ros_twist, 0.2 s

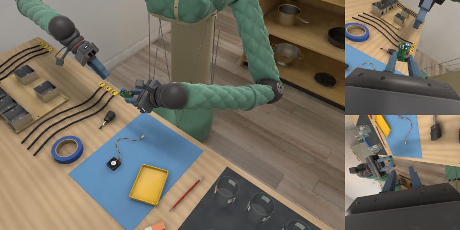R 677 19 220, 2 74 -67, -23 -65 -72, 35. L 692 140 179, -5 -88 -48, -98 -6 20, 29. Camera 1195 587 847, -57 -31 -76, -48 88 0

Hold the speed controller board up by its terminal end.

right_twist: {linear: {x: 0.002, y: 0.046, z: -0.063}, angular: {x: 0.02, y: 0.06, z: 0.00}}
right_gripper: {position: 0.035}
left_twist: {linear: {x: -0.012, y: -0.184, z: -0.043}, angular: {x: -0.38, y: -0.16, z: -0.60}}
left_gripper: {position: 0.000}
